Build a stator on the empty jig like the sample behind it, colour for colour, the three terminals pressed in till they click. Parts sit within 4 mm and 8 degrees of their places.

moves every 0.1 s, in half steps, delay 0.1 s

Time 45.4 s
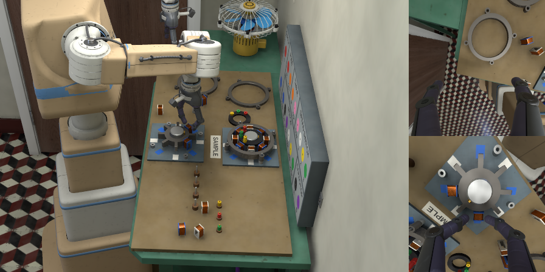C542 R499788591498600499432499573028t500477646i500522646e506694545 L480766672500600500525500403126t500575646i500426647e452667708

R517470386500524500500e528460399
R518480375500530500500e519470385
R518488370500532500500
R519494372498534501500
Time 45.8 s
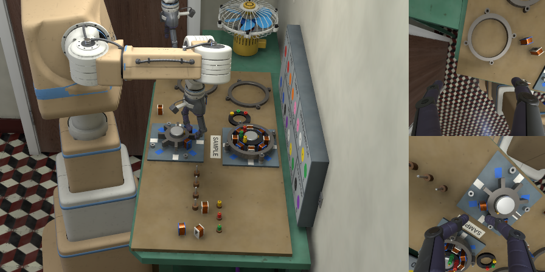C542 R502781569499600500446499584029t500477646i500522646e512686523 L480766672500600500525500403126t500575646i500426647e452667708

R519498372498534501500
R518504370499534498500
R517506373499534498500
R518510375497532499500
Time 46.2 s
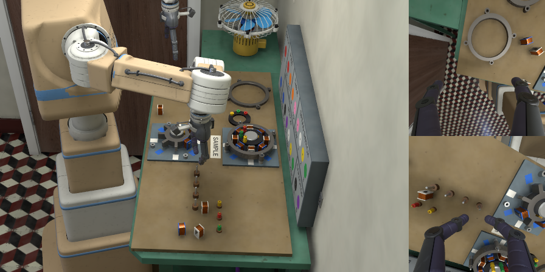C542 R507781541499600501469499595029t500477646i500522646e508685494 L480766672500600500525500403126t500575646i500426647e451668708

R518512384497528499500
R515516401499522498500
R510520426499514498500
R505524453497508499500
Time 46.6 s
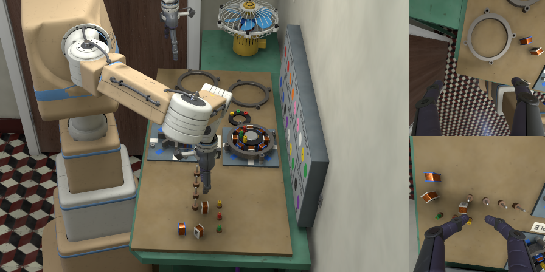C542 R511784516500600501490499599029t500477646i500522646e495687473 L480766672500600500525500403126t500575646i500426647e451668708

R504518476497506499500
R500508491
R497498499500500500500
R496496502
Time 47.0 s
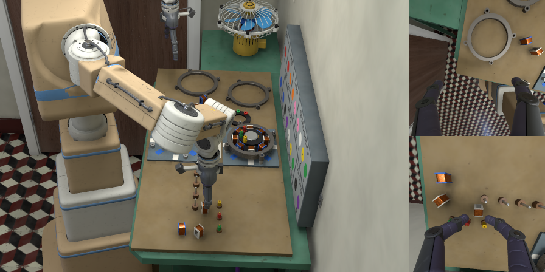C542 R512788509500600499495501600029t500477646i500522646e492688470 L481766672500600500525500403126t500575646i500426647e451668708

hold
hold
hold
R498498505
hold
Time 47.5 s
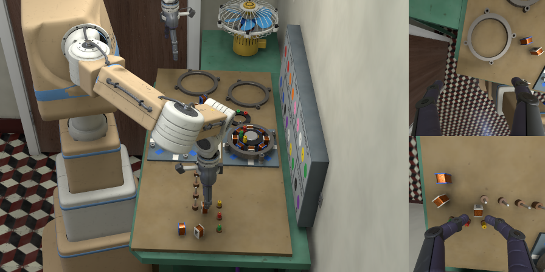C542 R512788509500600500494500600029t500477646i500522646e492688470 L480766672500600500525500403126t500575646i500426647e451668708

R497496504
hold
hold
R498502501
R498520501500498500500
